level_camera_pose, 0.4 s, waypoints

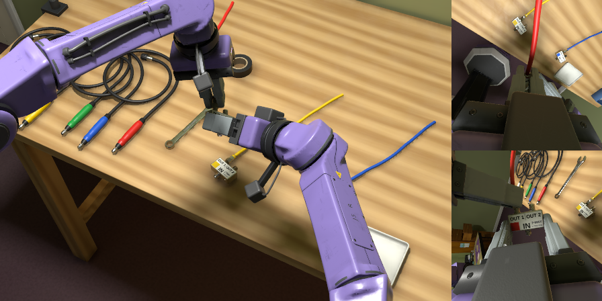R -67 810 682, -67 41 61, 66 71 25, 54. L -82 786 727, 10 99 1, 99 -10 -7, 11. Camera 1865, -6 79 61, 100 8 0
R483703420433541561566571525054 L480697432510599501599490493011

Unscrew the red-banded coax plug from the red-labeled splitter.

R483703420432541561566571525044 L479696432536593498592464483026
